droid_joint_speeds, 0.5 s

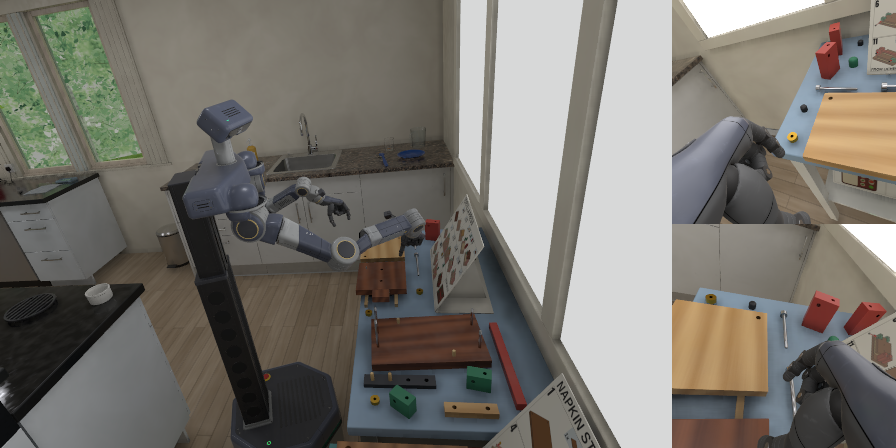R joints 11 64 -52 37 81 -66 -32, 632 -24 104, -25 23 -94, 67 75 0, 43, tips 15 7 124, 15 87 126, 6 44 74, -10 41 66, -21 39 60. L joints 88 37 -92 128 21 -80 51, 433 241 157, 16 -22 -96, -93 -37 -7, 43, tips 15 -7 124, 15 -86 126, 6 -43 74, -10 -40 66, -21 -39 59. Torso joints 661. Base. Camera 189 -1287 887, 13 89 -43, 97 -20 -13

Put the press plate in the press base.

[-0.01, 0.00, 0.00, -0.01, 0.00, 0.00, -0.01, 0.55, 0.000, 0.000, 0.000, 0.000, 0.000, 0.000, 0.000, 0.000, 0.000, 0.000, 0.000, 0.000, 0.000, 0.000, 0.000, -0.01, 0.00, 0.00, -0.01, 0.00, 0.00, 0.00, 0.55, 0.000, 0.000, 0.000, 0.000, 0.000, 0.000, 0.000, 0.000, 0.000, 0.000, 0.000, 0.000, 0.000, 0.000, 0.000, 0.000, 0.086, -0.110, 0.368]
